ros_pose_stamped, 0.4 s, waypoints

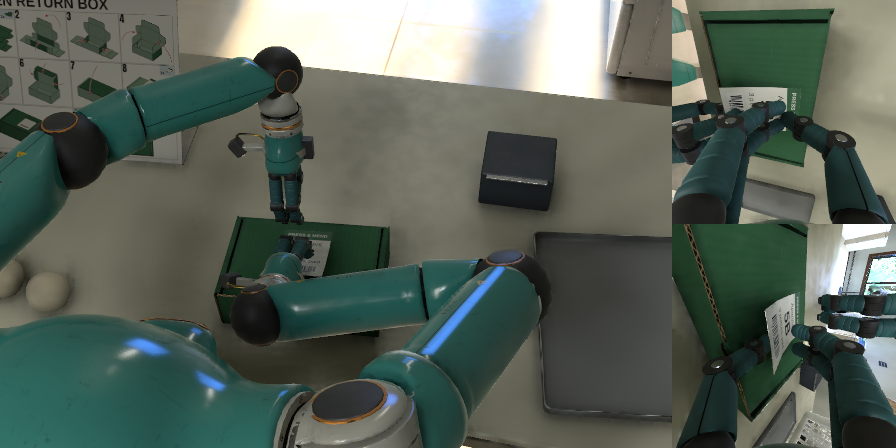R 464 -31 112, 80 8 -59, 58 7 81, 17, tips 0 -18 146, 12 16 147, -12 16 146. L 544 1 134, -21 -6 -97, 97 9 -22, 0, tips 0 5 142, 12 -6 147, -12 -6 147. Base. Camera -245 -333 1061, 63 21 -75, 25 -97 -6
right_pose: {position: {x: 0.4640, y: -0.0306, z: 0.1119}, orientation: {x: 0.594, y: 0.665, z: 0.335, w: 0.306}}
right_gripper: {position: 0.0173}
right_thumb: {thumb_x: 0.0000, thumb_y: -0.0184, thumb_z: 0.1458}
right_index: {index_x: 0.0115, index_y: 0.0162, index_z: 0.1466}
right_middle: {middle_x: -0.0115, middle_y: 0.0159, middle_z: 0.1463}
left_pose: {position: {x: 0.5444, y: 0.0012, z: 0.1337}, orientation: {x: -0.666, y: -0.737, z: 0.095, w: 0.060}}
left_gripper: {position: 0.0000}
left_thumb: {thumb_x: 0.0000, thumb_y: 0.0050, thumb_z: 0.1421}
left_index: {index_x: 0.0115, index_y: -0.0062, index_z: 0.1467}
left_middle: {middle_x: -0.0115, middle_y: -0.0061, middle_z: 0.1469}
base: {forward: 0.0000, left: 0.0000, turn_left: 0.000}

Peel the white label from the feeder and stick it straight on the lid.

right_pose: {position: {x: 0.4640, y: -0.0307, z: 0.1119}, orientation: {x: 0.594, y: 0.665, z: 0.335, w: 0.305}}
right_gripper: {position: 0.0172}
right_thumb: {thumb_x: 0.0000, thumb_y: -0.0174, thumb_z: 0.1458}
right_index: {index_x: 0.0115, index_y: 0.0165, index_z: 0.1468}
right_middle: {middle_x: -0.0115, middle_y: 0.0162, middle_z: 0.1465}
left_pose: {position: {x: 0.5426, y: -0.0182, z: 0.1035}, orientation: {x: -0.664, y: -0.737, z: 0.092, w: 0.085}}
left_thumb: {thumb_x: 0.0000, thumb_y: -0.0211, thumb_z: 0.1250}
left_index: {index_x: 0.0115, index_y: 0.0162, index_z: 0.1335}
left_middle: {middle_x: -0.0115, middle_y: 0.0164, middle_z: 0.1336}
